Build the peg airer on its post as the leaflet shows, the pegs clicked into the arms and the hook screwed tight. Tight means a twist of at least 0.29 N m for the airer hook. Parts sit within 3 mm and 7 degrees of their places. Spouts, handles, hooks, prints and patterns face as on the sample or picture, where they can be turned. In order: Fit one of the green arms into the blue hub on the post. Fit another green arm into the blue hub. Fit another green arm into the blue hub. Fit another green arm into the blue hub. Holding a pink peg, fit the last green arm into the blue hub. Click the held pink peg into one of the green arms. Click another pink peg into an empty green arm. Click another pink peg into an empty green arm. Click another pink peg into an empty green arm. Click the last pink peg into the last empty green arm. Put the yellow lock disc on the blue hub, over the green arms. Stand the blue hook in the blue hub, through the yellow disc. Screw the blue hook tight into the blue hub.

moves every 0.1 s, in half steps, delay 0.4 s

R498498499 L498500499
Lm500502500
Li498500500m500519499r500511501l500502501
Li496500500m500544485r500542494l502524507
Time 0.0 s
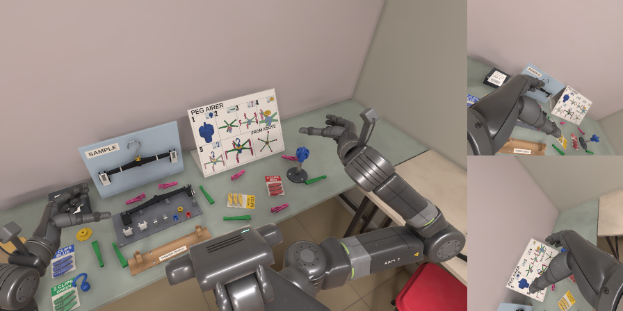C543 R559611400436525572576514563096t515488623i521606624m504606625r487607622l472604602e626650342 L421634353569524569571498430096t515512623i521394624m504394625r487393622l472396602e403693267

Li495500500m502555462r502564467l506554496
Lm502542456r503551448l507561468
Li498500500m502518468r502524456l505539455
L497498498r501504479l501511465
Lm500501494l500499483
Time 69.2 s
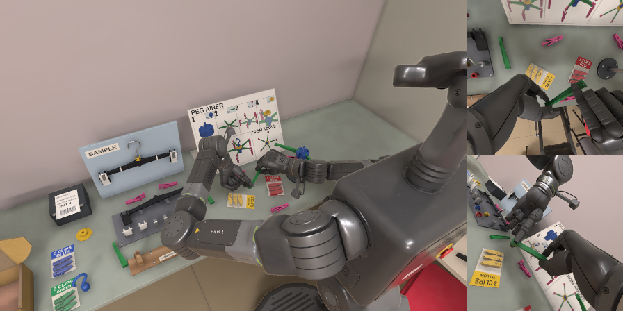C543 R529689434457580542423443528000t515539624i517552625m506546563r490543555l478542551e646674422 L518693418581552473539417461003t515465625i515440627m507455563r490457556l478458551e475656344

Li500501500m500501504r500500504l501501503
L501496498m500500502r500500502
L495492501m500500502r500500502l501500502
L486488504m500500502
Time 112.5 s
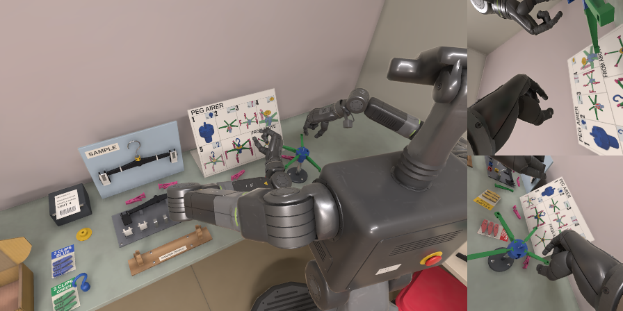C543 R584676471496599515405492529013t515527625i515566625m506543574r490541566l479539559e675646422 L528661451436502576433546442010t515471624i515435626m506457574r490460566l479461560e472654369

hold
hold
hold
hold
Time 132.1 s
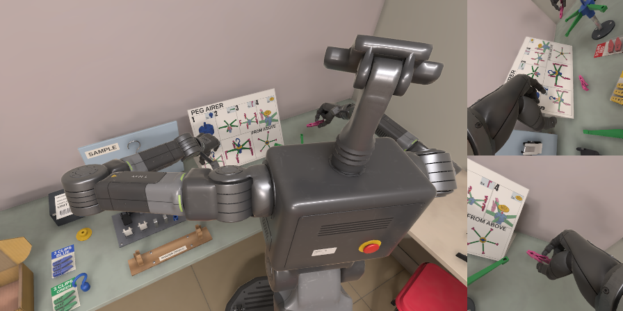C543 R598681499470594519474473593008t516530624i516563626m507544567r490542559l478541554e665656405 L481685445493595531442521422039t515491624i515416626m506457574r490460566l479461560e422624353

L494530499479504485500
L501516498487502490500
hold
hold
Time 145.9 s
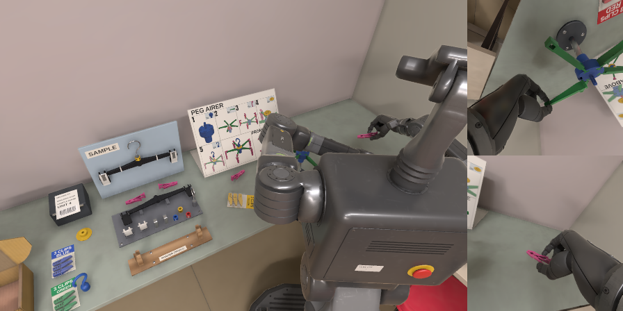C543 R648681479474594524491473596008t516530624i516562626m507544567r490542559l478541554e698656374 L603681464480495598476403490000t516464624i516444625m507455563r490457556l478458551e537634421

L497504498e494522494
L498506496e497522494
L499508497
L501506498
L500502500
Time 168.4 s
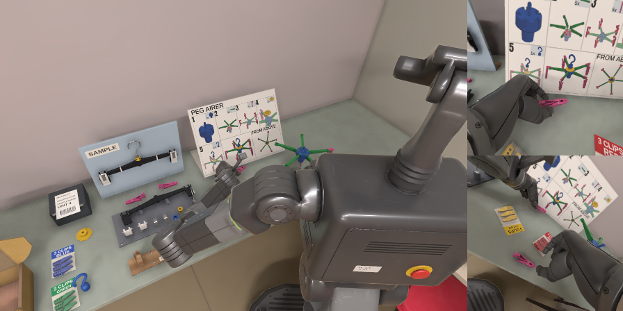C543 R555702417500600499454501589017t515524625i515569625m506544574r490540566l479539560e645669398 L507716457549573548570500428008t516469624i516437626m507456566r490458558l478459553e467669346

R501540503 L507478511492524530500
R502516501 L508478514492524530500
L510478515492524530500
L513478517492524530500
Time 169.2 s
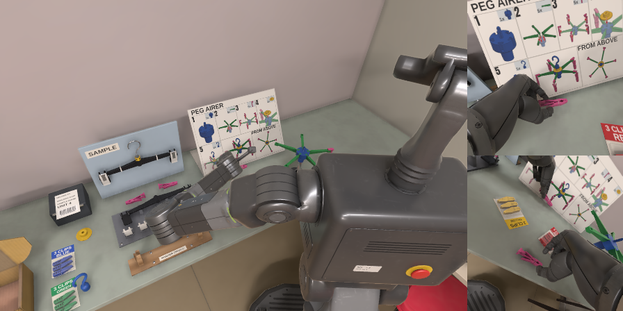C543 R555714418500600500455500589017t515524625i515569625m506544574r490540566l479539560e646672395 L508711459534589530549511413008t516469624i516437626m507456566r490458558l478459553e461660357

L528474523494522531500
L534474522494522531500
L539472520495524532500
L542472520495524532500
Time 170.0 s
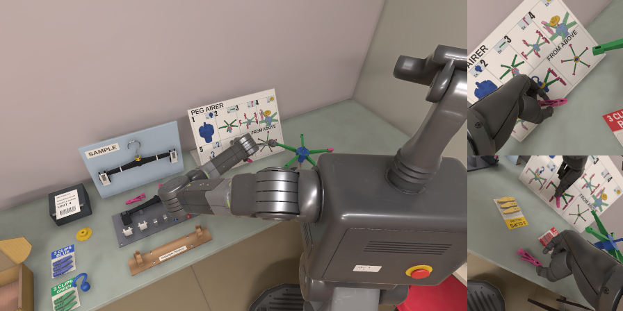C543 R555714418500600500455500589017t515524625i515569625m506544574r490540566l479539560e646672395 L517702468500599516513516402008t516469624i516437626m507456566r490458558l478459553e466657376

L558470511500522532500
L561470510500522532500
L562470508502522533500e549488551
L561474506500522532500
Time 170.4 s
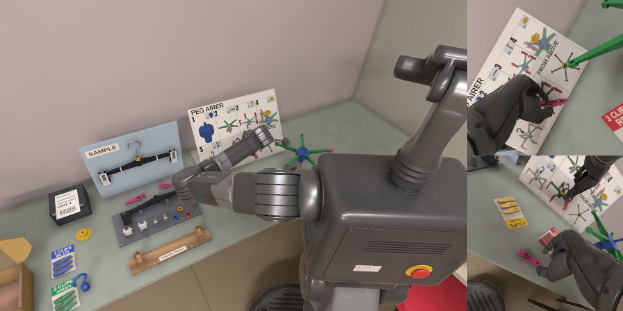C543 R555714418500600500455500589017t515524625i515569625m506544574r490540566l479539560e645672395 L525697472480597514495513401008t516469624i516437626m507456566r490458558l478459553e473658387

L559478502502522533500
L557480498502520533500
L551486495504520533500
L544494496505520531500
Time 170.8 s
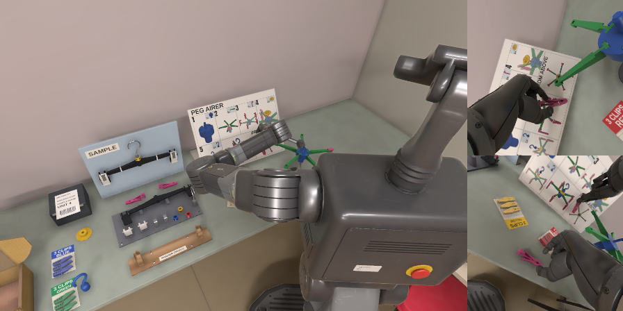C543 R555714418500600500455500589017t515524625i515569625m506544574r490540566l479539560e645672395 L536692474462591518478510403008t516469624i516437626m507456566r490458558l478459553e483657397

L531502495506518526500
L518506497506514522500
L506504497504508514500
L504500498501504505500
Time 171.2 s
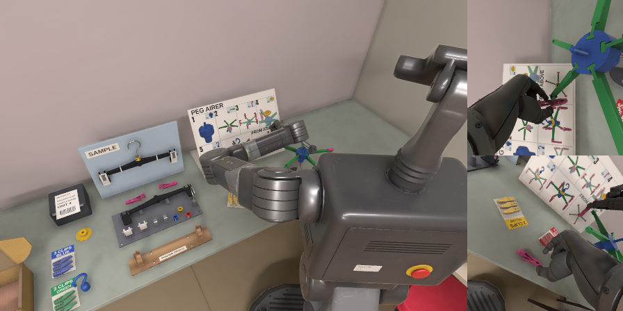C543 R555714418500600500455500589017t515524625i515569625m506544574r490540566l479539560e645672395 L545688475447582524465505407008t516469624i516437626m507456566r490458558l478459553e492655404

hold
hold
L501498498
hold
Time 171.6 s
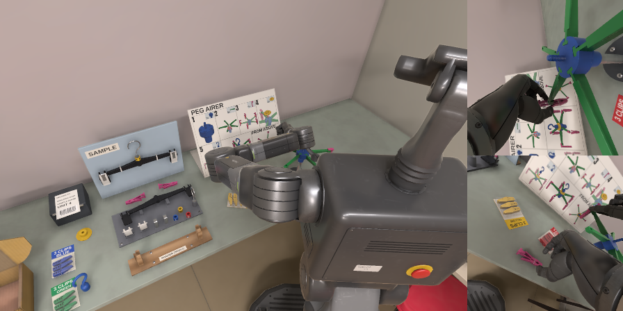C543 R555714418500600500455500589017t515524625i515569625m506544574r490540566l479539560e645672395 L549689475438572532455501411008t516469624i516437626m507456566r490458558l478459553e496655406

L499498497
hold
L500498496
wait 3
L501498498
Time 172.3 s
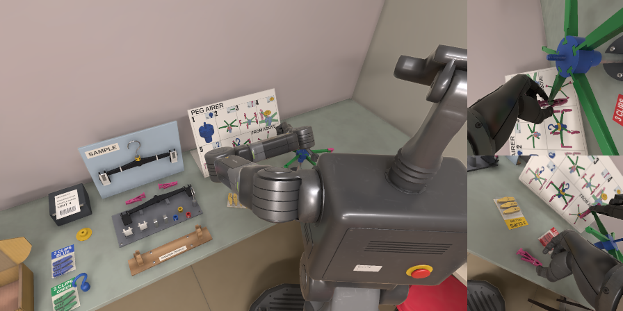C543 R555714418500600500455500589017t515524625i515569625m506544574r490540566l479539560e645672395 L549689475438572532455501411008t516469624i516437626m507456566r490458558l478459553e495655406

L501502498501500503500
L503506499501500505500
L504508498
L502508497
L502510497
L502510497
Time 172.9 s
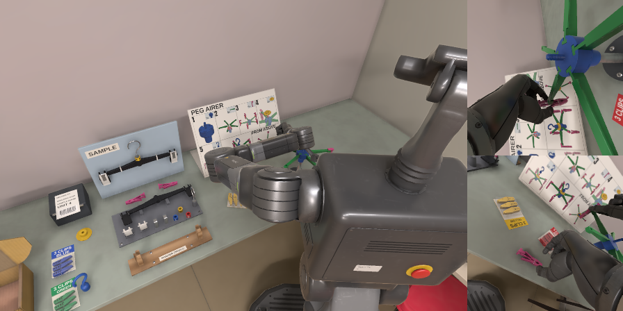C543 R555714418500600500455500589017t515524625i515569625m506544574r490540566l479539560e645672395 L548689475438571532455501411008t516469624i516437626m507456566r490458558l478459553e495655406

L502510497
L501510498
L501508498
L501504498
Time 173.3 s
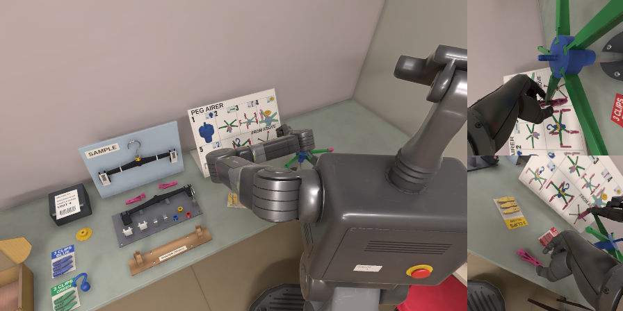C543 R555714418500600500455500589017t515524625i515569625m506544574r490540566l479539560e645672395 L549692475437570533455500411008t516469624i516437626m507456566r490458558l478459553e496656406

hold
hold
hold
hold
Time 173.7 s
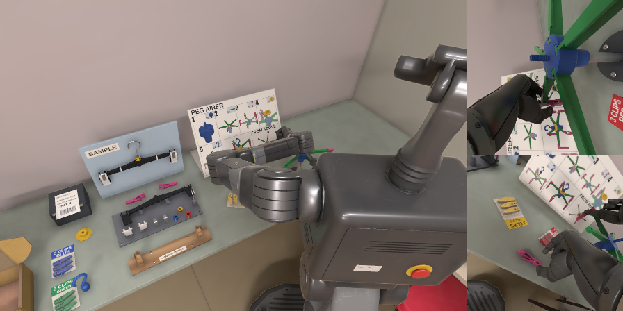C543 R555714418500600500455500589017t515524625i515569625m506544574r490540566l479539560e645672395 L549694475437570533455500411008t516469624i516437626m507456566r490458558l478459553e496657405

hold
hold
Lt501497499i500503499
Lt500499500i500501500
Lt500501500i500499500
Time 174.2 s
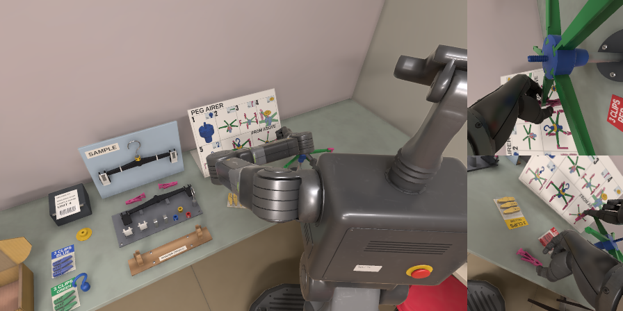C543 R555714418500600500455500589017t515524625i515569625m506544574r490540566l479539560e645672395 L549694475437570533455500411008t516469624i516437626m507456566r490458558l478459553e496657405

Lt500502500i500498500
Lt500502500i500498500
Lt500503500i500497500
Lt500504500i500497500m500500502r500500502l500500502
Lt499503500m500499503
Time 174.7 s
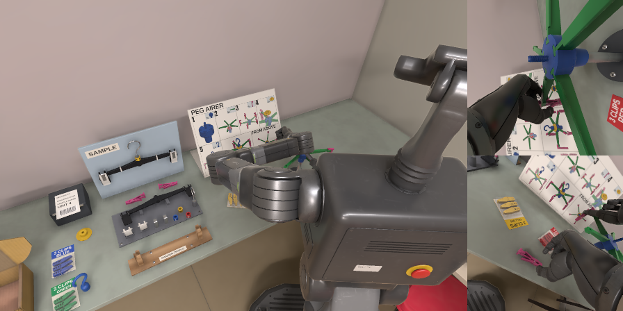C543 R555714418500600500455500589017t515524625i515569625m506544574r490540566l479539560e645672395 L549694475437570533455501411009t516470625i515436626m507456566r490458558l478459553e496657405

Lm499500506
Lr500500502l500500502
Lm500501504
Lm500501503r500500502
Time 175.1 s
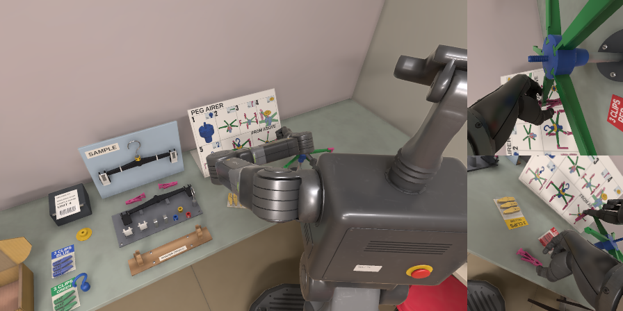C543 R555714418500600500455500589017t515524625i515569625m506544574r490540566l479539560e645672395 L549694475437570533455501411014t516473625i516433626m507456566r490458559l478459554e496657405

L499498497497500494500m500500502r500500502l500500502
L496496500488500481500r500500502e480490498
L492494502482500471500r500500502l501500501
L491494504478500466500l501500501
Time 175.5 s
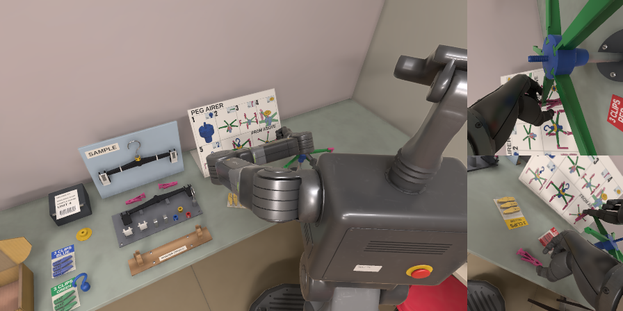C543 R555714418500600500455500589017t515524625i515569625m506544574r490540566l479539560e645672395 L549694475437570533455501411016t516474625i516431626m506456572r490458562l478459556e496657405

L495496501482500471500r500501501l501501501
L497496501488500484500
Lr500501501
Ll500501501
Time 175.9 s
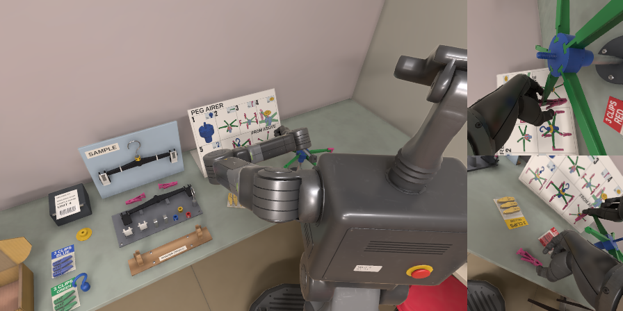C543 R555714418500600500455500589017t515524625i515569625m506544574r490540566l479539560e645672395 L548694475444578528455500411016t516474625i516431626m506456574r490458564l478460558e493655405

Lt500495500i500506500
hold
Lt500495500i500506500
Lt499495500i500506500
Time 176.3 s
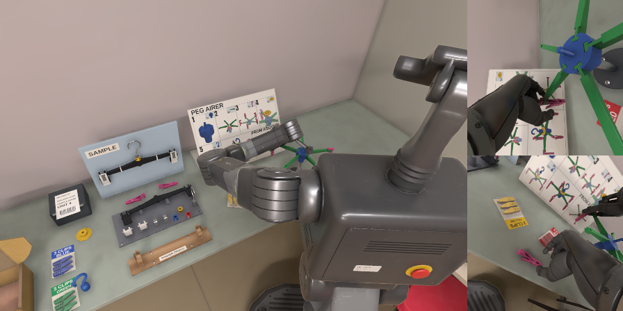C543 R554714418500600500455500589017t515524625i515569625m506544574r490540566l479539560e645672395 L547695475456587521454498411016t515474625i516431626m506456574r490459565l479460559e490655403

Lt500495498i501507498
Lt502480493i504521492m500500498r500500498l501499498
Lt504466484i506534482m500500497r500500497
Lt505460480i507537479m500500497l501499497
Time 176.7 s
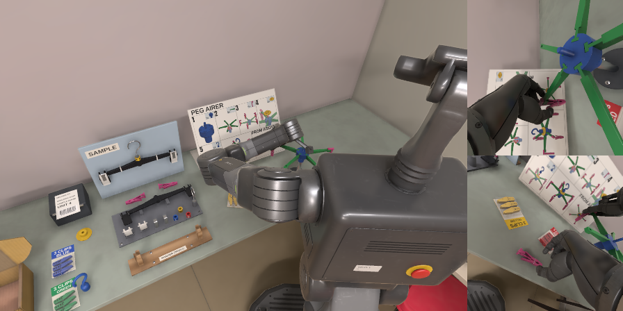C543 R555714418500600500455500589017t515524625i515569625m506544574r490540566l479539560e645672395 L548694475455587521454498411009t516470625i516436626m506456574r490459566l478461560e490655403

Li506537478m500500497r500500497
Lm500500497r500500497l501500498
Lt507462481m500500497l500500498
Lm500500497r500500497l500500498
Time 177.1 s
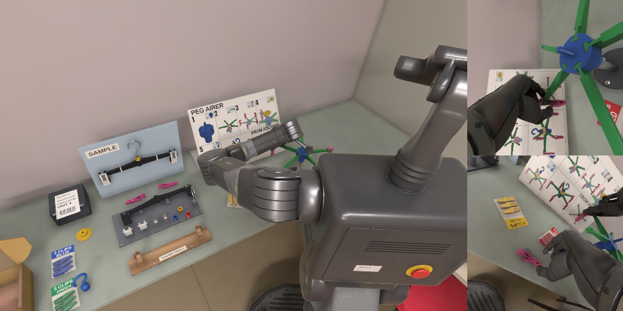C543 R555714418500600500455500589017t515524625i515569625m506544574r490540566l479539560e645672395 L547694475455587521454498411006t515468624i518439625m506456572r490459564l479461558e490655403

hold
Lt507462480i508537479m500500497r500499497l500499498
L501500498
L502504497
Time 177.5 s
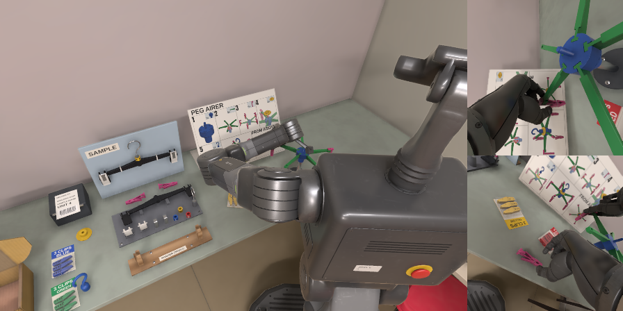C543 R555714418500600500455500589017t515524625i515569625m506544574r490540566l479539560e645672395 L548694475455587521454498411005t514468624i516440625m506456569r490459561l479460556e490655403

L502510497m500499497r500499498l500499498
L502510497
L502510497
L502510497
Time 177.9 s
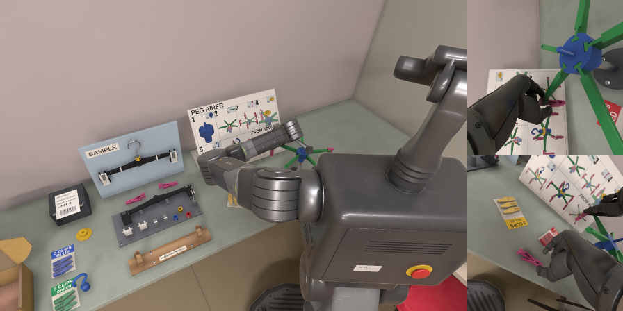C543 R555714418500600500455500589017t515524625i515569625m506544574r490540566l479539560e645672395 L547695475455587521454498411005t514467624i516439625m506456565r490459558l478459553e490655403

L502514497
L502518497
L502520497
L502524497
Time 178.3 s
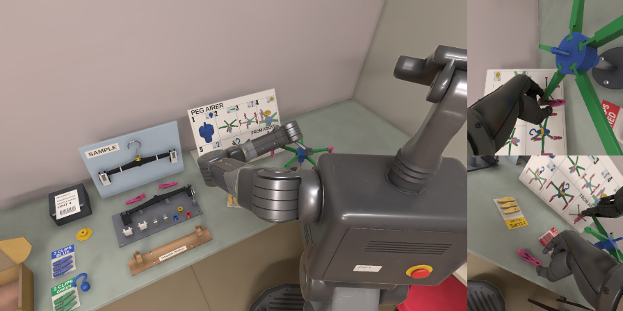C543 R555714418500600500455500589017t515524625i515569625m506544574r490540566l479539560e645672395 L548696475455587521454498411005t515467624i516439625m506455563r490458556l478458551e490656403

L502528497
L502532497
L501500503500500500500
L500500500497500501500t507463481r500499500
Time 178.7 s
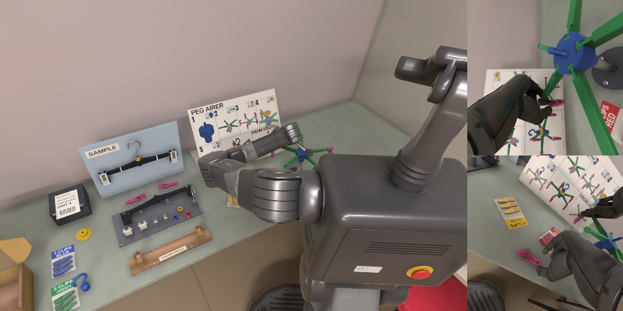C543 R555713418500600500455500589017t515524625i515569625m506544574r490540566l479539560e645672395 L548697475455587522454499411005t513467623i516440625m506455563r490458556l478458551e491656403

L502502501
hold
hold
hold
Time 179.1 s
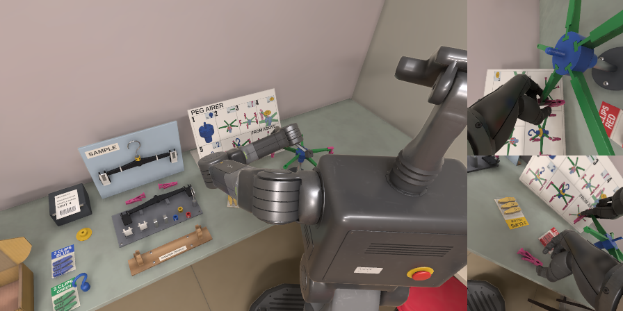C543 R555713417500600500455500589017t515524625i515569625m506544574r490540566l479539560e645672395 L548697475455587522455500411005t513467623i516439625m506455563r490458556l478458551e491657402

R501506498 L500498496498500499500t505466485i507534482
R501516498 Lt502483495i503517494
R501524498 Lt500501500i500499500
R501522498 L502498497
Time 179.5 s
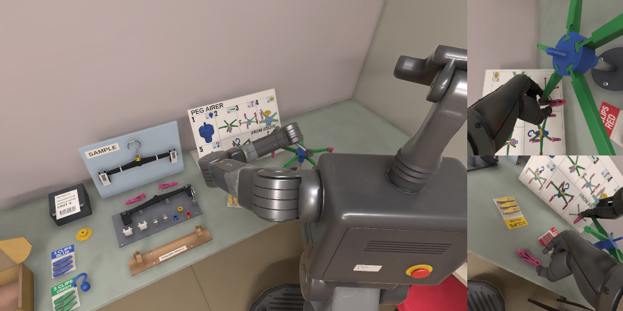C543 R555714418500600500455500589017t515524625i515569625m506544574r490540566l479539560e645672395 L548698475455587521454499411005t514467623i516440625m506455563r490457556l478458551e491657403

R501522498 L503490495t500501500i500498500
R501522498 L507480495t500501500i500499500
R501520498 L516462493t500503500i500497500
R502516497 L522450490t501508500i500493500m500501505r500501502l501502502
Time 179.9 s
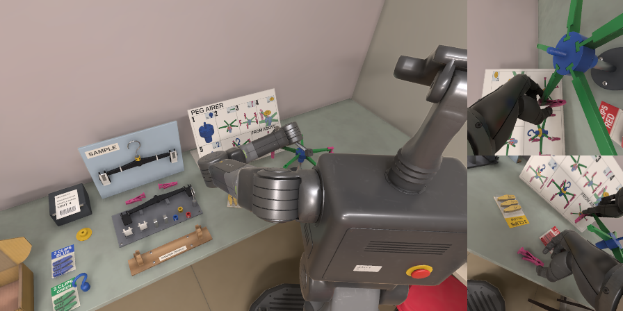C543 R555716418500600500455500589017t515524625i515569625m506544574r490540566l479539560e645673394 L548698475456587521455498411007t514469624i516439625m506455563r490457556l478458551e491656402

R502512497 L517458491t501506500m500501504r500502506l501502503
Lm500501508r500501504l501502506
R501502498 Lm500501507r500501503
Lt501500500m500500506r500500502
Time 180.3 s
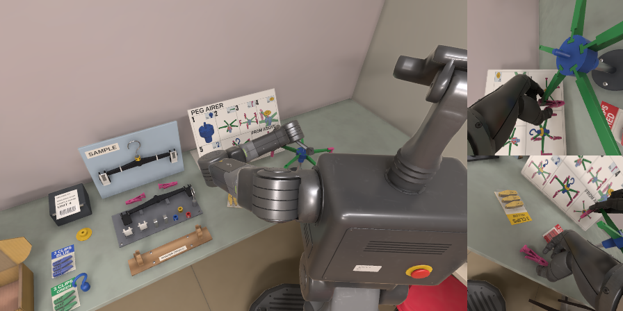C543 R554721418500600500455500589017t515524625i515569625m506544574r490540566l479539560e645674393 L549695474456587521455498411011t513471624i515436625m506455563r490457556l478458551e491656403

Rt501506500i500497501 Lm500500502l500500502
Rt501506500 Lm500500502r500500502l500500502
Rt501507500i500496500 Lr500500502
Rt500506500i500493500 Lr500500502
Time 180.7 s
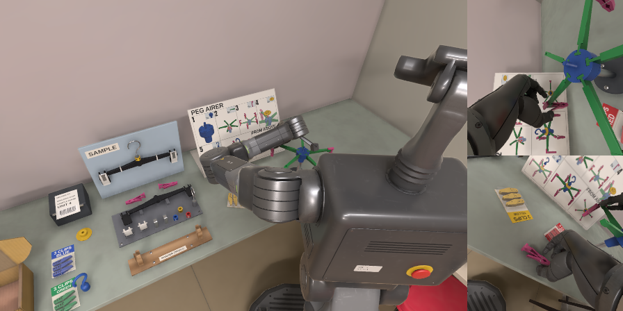C543 R554722418500600500455500589017t514524625i515569625m506544574r490540566l479539560e645675392 L551690474456587521455498411019t514477624i515429625m506457571r490459561l479461556e492654405

Rt500505500 Lr500500502
Rt500505500i500493500
Rt500505500i501491499 Lr500501501
Rt500505500i501490499
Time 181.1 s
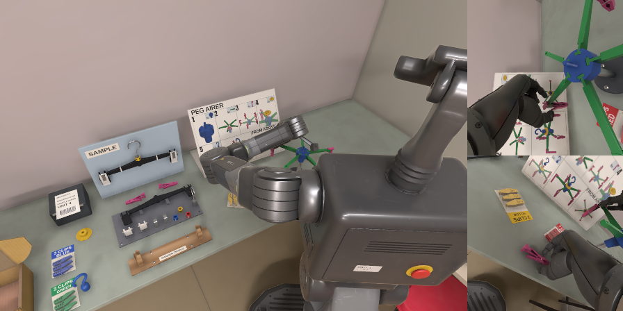C543 R554722418500600500455500589011t515529625i515568626m506544574r490540566l479539560e645675392 L551690474456587521455498411019t515477624i515429625m507457574r490459563l479461559e492654405

Rt500502499i501495498
Rt500506497i501491497m500500499r500500499l500500499
Rt501511496i502488496m501500497r500500497l500500498
Rt501513496i502486496l501500497
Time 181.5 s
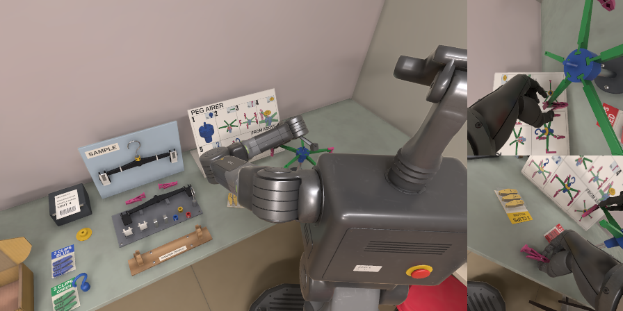C543 R554722418499600500455499589004t515535625i515563627m506544574r490540566l479539560e645675392 L551690474456587521455498411019t515477624i515429625m507457574r490459565l479461559e492654405

Rm500500497r500500497
Rm500500497r500500497l501501497
R503502495m500500497r500500497
R503500495m500500497r500500497l500500498
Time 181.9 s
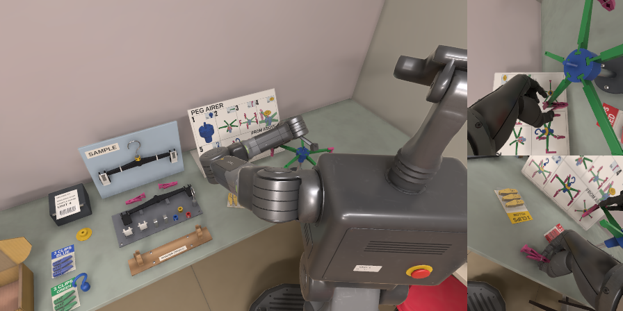C543 R554722418499600500455499589003t515535624i515561626m506544574r490540566l479539559e645675392 L551690474456587521455498411019t515477624i515429625m507457574r490460566l479461559e492654405

R502496497m500500497r500500497l500500498
R502490497
R501482498m500500497r500501497l500501498
R501474498
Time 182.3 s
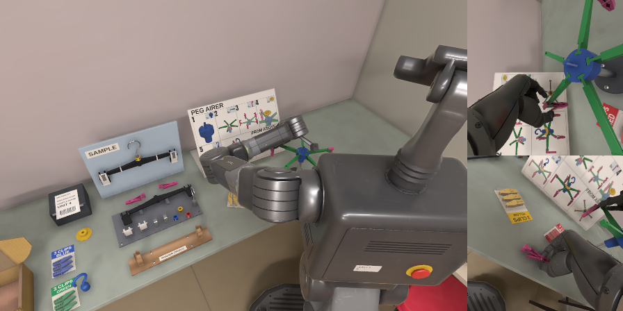C543 R554722418499600500455499589002t515536624i515561626m507544570r490540561l479540555e645675392 L551690474456587521455498411019t515477624i515429625m507457574r490460566l479461559e492654405

R501470498e500488512
R501470498m500500497r499501499l500501499e499488513
R501476498
R501486498
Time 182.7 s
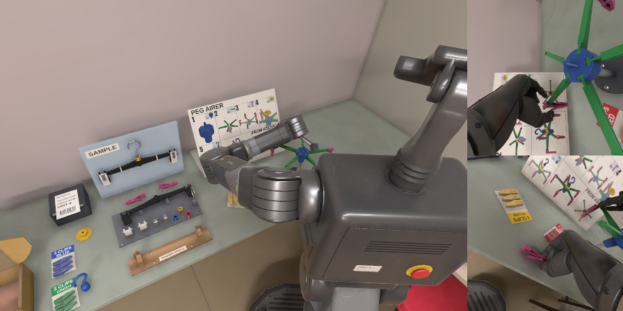C543 R554721418500600500455500589002t515536624i515560626m507544566r490540558l479540553e645675392 L551690474456587521455498411019t515477624i515429626m507457574r490460566l479461559e492654405

Rm500501499r500502499l500501499
hold
hold
hold
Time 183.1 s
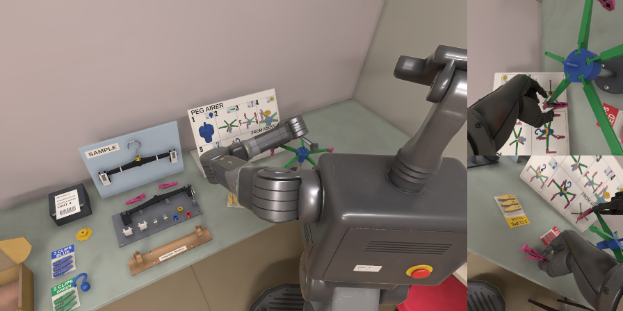C543 R554716418500600500455500589002t515536624i515560626m507545563r490542557l478541552e645673394 L551690474456587521455498411019t515477624i515429625m507457574r490460566l479461559e492654405

hold
R503474499 L496480495500504500500t500501501i499499500
R506450501 L487462490501510498500
R515422511497496501500 L475448483501522494500t500501500
R525410521494490503500e527458534 L468450475502532492500
R535406534490484506500e545448538 L464448470502538492500
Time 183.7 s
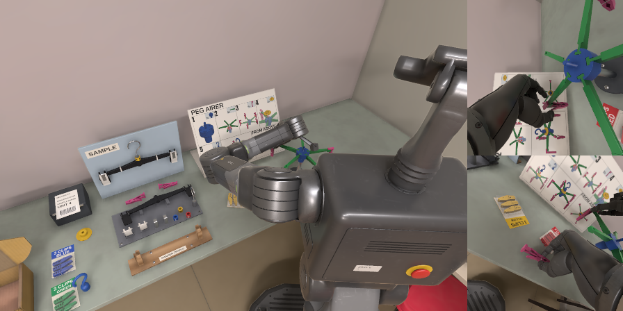C543 R554715418500600500455500589002t515536624i515560626m507545562r490543556l478542551e645673394 L551690474456587521455498411019t515477624i515429625m507457574r490460566l479461559e492654405

R547412543486480508500 L467450462504540493500
R556420551483478509500 L472450456507540492500
R560428556484480507500 L482454451510540494500
R564438560484480507500 L495458449513540494500
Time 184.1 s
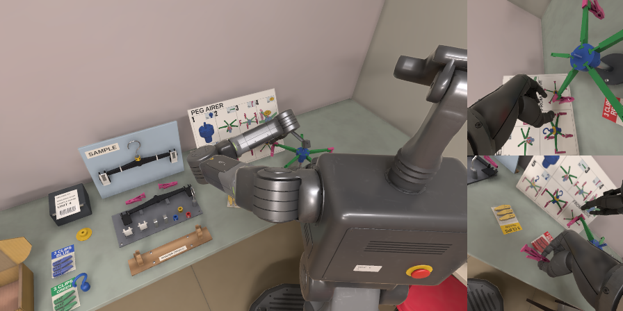C543 R557701421499600497452502587002t515536624i515560626m507545562r490543556l478542551e647668398 L546681471463588528441501419020t515478624i515428626m507457574r490460566l479461559e483651401

R567446564484480507500 L506462446515538495500
R569452568483478509500 L519466444515538495500
R571458569483478509500 L530470444515538497500
R573464570483478509500 L543476446518536497500e482484480
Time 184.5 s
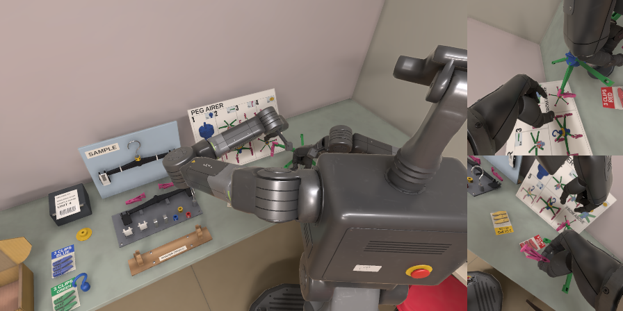C543 R567686431495599486440508579002t515536624i515560626m507545562r490543556l478542551e659658404 L542672463476588542421508439021t515478624i515428626m507457574r490460566l479461559e468644392

R573468570483478509500 L553480448520534498500
R569474568482476508500 L563484451523534497500
R564478560482474508500 L567488456523534497500
R551484548486478508500 L570492462523534497500
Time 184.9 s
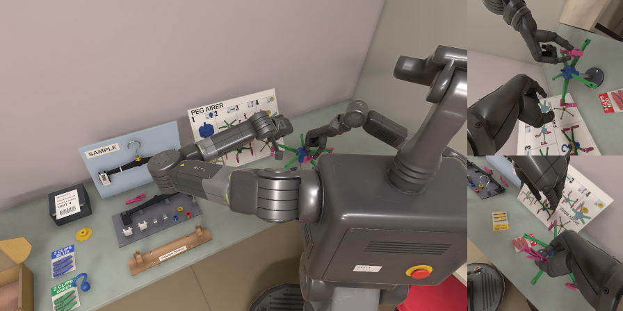C543 R579678443493597476430512570002t515536624i515560626m507545562r490543556l478542551e668650405 L545666454490584554410515459021t515478624i515428626m507457574r490460566l479461559e460639383

R537488535489484507500 L573494466524534498500
R522494518495490504500 L574498471526532499500
L574502476526532499500
L571506486527530497500
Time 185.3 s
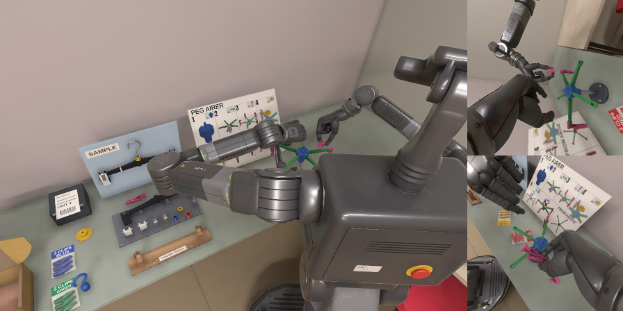C543 R593672457493592461418516554002t515536624i515560626m507545562r490543556l478542551e668644408 L559662445507574567403521487021t515478624i515428626m507457574r490460566l479461559e460640382

R501498498 L568510495527530497500
L559514506530530496500
L549514515530530496500
L536514518527526497500
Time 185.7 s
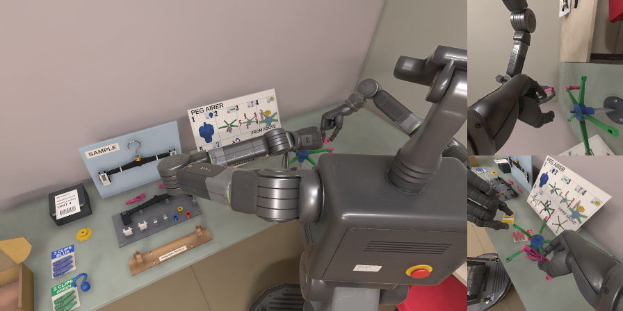C543 R597671461493590458414516548002t515536624i515560626m507545562r490543556l478542551e666641410 L574662440523561576403521512021t515478624i515428626m507457574r490460566l479461559e465645386

L522512518520518498500
L512506511512510500500
L505502503
L501498498500502500500
